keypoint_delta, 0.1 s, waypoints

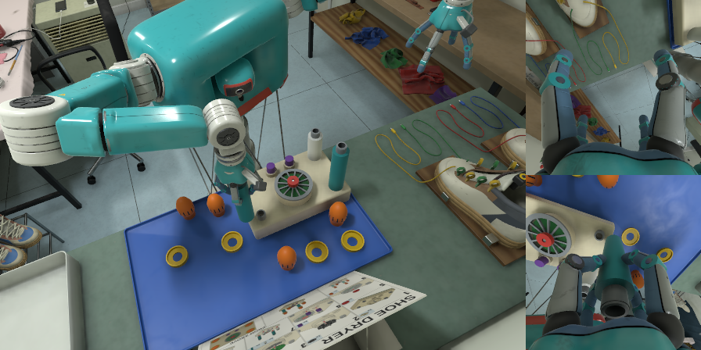R -109 614 422, 0 100 0, -100 0 7, 32, tips 0 -22 122, 23 0 123, 0 24 123, -22 0 122. L 381 486 708, 0 100 0, -72 0 -70, 126, tips 0 73 123, 73 0 123, 0 -73 123, -73 0 123. Base. Camera 1631, -7 80 60, 100 9 0

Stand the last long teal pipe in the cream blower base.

R531505513486501503516501501t500530479i458500467m500458468r540500469 L499500500502500499502499499 B500500501
